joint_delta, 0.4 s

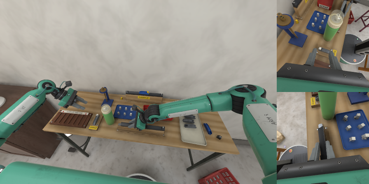R joints 82 21 -115 108 -111 25 5, 454 98 68, 0 66 -75, 100 0 0, 19. L joints 8 63 -3 104 -79 84 -64, 501 404 167, 11 -63 -77, -98 -18 0, 38. Torso joints 684. Base. Camera 137 12 679, 71 8 -70, 11 -99 0

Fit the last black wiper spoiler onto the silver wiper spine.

R501499499499504500497511
